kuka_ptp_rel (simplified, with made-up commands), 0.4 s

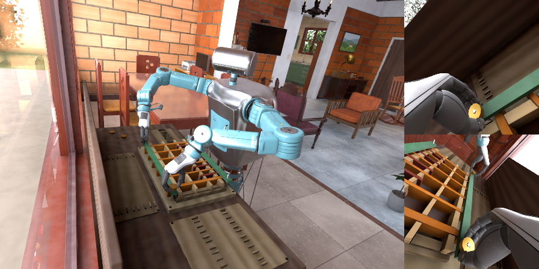R joints 112 35 -110 96 107 -39 -17, 547 -73 69, 0 0 -100, 35 94 0, 24, tips 15 26 125, 24 65 126, 6 65 126. L joints 108 71 -103 117 54 -63 66, 545 339 69, 0 0 -100, -99 -16 0, 25, tips 15 -24 124, 24 -64 126, 6 -64 126. Torso joints 204. Base. Camera 815 962 586, -46 -79 -40, -88 45 13

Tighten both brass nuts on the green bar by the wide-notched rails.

R: PTP_REL {A1 0.00, A2 0.10, A3 -0.03, A4 0.15, A5 -0.09, A6 0.03, A7 0.07}
R: GRIP(6.9)
R: SET_thumb({thumb_x 1.5, thumb_y 12.2, thumb_z -4.0})
R: SET_index({index_x -0.7, index_y -6.9, index_z -1.9})
R: SET_middle({middle_x -0.8, middle_y -6.9, middle_z -2.6})
L: PTP_REL {A1 -0.02, A2 0.26, A3 -0.02, A4 -0.09, A5 0.29, A6 0.70, A7 -1.15}
L: GRIP(6.6)
L: SET_thumb({thumb_x 2.5, thumb_y -25.3, thumb_z -8.9})
L: SET_index({index_x -1.8, index_y 10.2, index_z -3.9})
L: SET_middle({middle_x -0.9, middle_y 9.8, middle_z -4.9})
